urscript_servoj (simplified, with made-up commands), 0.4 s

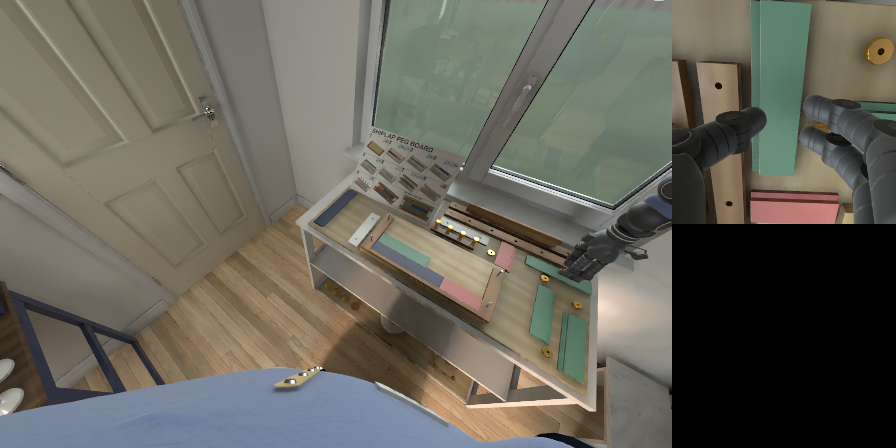R joints 104 70 -126 90 -68 5 -46, 687 -680 816, 0 0 -100, -91 41 0, 30, tips 0 -27 177, 15 26 178, -15 25 178. Torso joints 694. Base. Camera 131 8 1506, 63 15 -76, 23 -97 -1
servoj([1.8235, 1.2133, -2.1907, 1.5636, -1.1905, 0.0855, -0.8053])
rq_move(205)
set_thumb([0.000, -0.027, 0.177])
set_index([0.015, 0.026, 0.178])
set_middle([-0.015, 0.025, 0.178])
set_torso([0.694])
set_base([0.000, 0.000, 0.0000])

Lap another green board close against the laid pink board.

servoj([1.8224, 1.2101, -2.1898, 1.5624, -1.1904, 0.0862, -0.8032])
rq_move(204)
set_index([0.015, 0.025, 0.178])
set_middle([-0.015, 0.026, 0.178])
set_base([0.000, 0.000, 0.0002])
